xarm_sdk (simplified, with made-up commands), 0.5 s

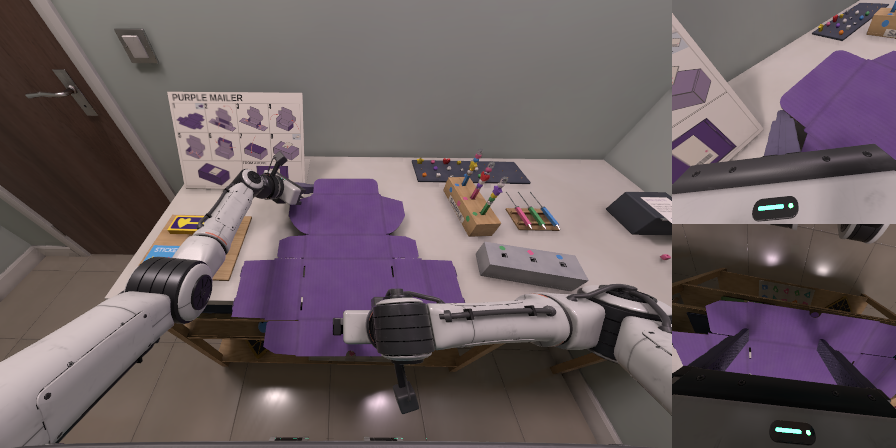R 331 -77 796, 33 0 -94, 0 100 0, 128. L 765 74 813, 63 -54 -56, -66 -75 -1, 0. Base. Head 0 48. Camera 149 0 1326, 67 0 -74, 0 -100 0
right.set_servo_cartesian([330.6, -76.6, 795.7, -179.9, 19.3, -180.0])
right.set_gripper_position(850)
left.set_servo_cartesian([765.2, 74.3, 813.3, -178.6, -55.8, -42.5])
left.set_gripper_position(0)
base.move(0.0, 0.0, 0.0)
head.move(0.1, 48.1)

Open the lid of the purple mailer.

right.set_servo_cartesian([380.9, -84.9, 822.1, -179.9, 38.4, -179.5])
left.set_servo_cartesian([764.3, 74.5, 820.3, -179.4, -56.2, -42.4])
left.set_gripper_position(1)
head.move(-0.1, 48.0)
